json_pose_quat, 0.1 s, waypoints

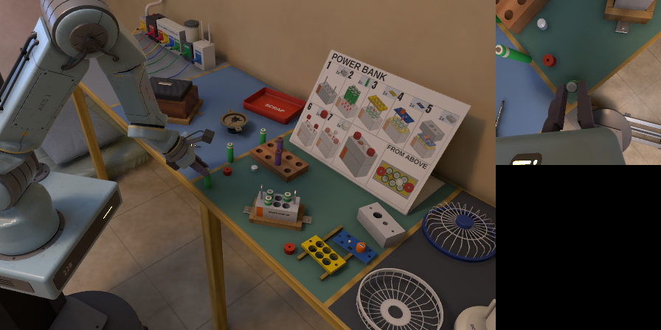R 415 253 66, 57 23 -79, 38 -93 0, 17. Base. Camera 706 -486 725, -18 76 -63, 97 23 0
{"arm": {"position": [0.415, 0.253, 0.066], "rotation": [0.061, -0.927, -0.182, -0.321], "gripper": 0.017}, "base": [0.000, 0.000, 0.000]}

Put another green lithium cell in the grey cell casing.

{"arm": {"position": [0.415, 0.253, 0.070], "rotation": [0.061, -0.927, -0.182, -0.322], "gripper": 0.013}}
